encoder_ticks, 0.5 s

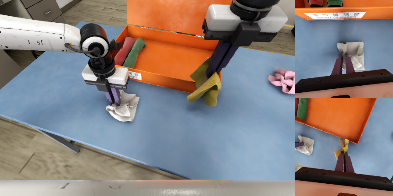R joints 99 44 -80 110 -82 103 72, 426 -185 183, 7 -2 -100, -9 -100 1, 4. L joints 100 31 -112 104 -86 71 61, 436 123 15, 0 0 -100, -17 -99 0, 12. Torso joints 303. Base. Head 0 55. Camera 141 0 461, 57 0 -82, 0 -100 0
3175,2551,1142,3301,1118,3217,2867,4,3188,2401,769,3233,1074,2858,2742,12,303,0,0,2048,2047,2673

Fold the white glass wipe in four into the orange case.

3177,2541,1145,3278,1124,3221,2863,5,3183,2400,766,3229,1072,2854,2740,6,302,0,0,2048,2048,2673
